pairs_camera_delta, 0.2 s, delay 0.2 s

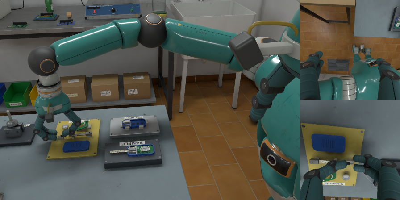R -260 106 764, -1 85 52, -97 12 -21, 13, tips 0 -15 129, 12 15 131, -12 15 131. L 150 52 287, 2 85 53, -9 -52 85, 126, tips 0 75 145, 12 -74 147, -12 -74 147. Base. Camera 507, -2 -85 -53

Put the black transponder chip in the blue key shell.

R: position x=+4 y=-1 z=+0 grip=-1 thumb thumb_x=+0 thumb_y=+0 thumb_z=+1 index index_x=+0 index_y=+0 index_z=+1 middle middle_x=+0 middle_y=+0 middle_z=+1 | base forward=+0 left=+0 turn_left=+0.0
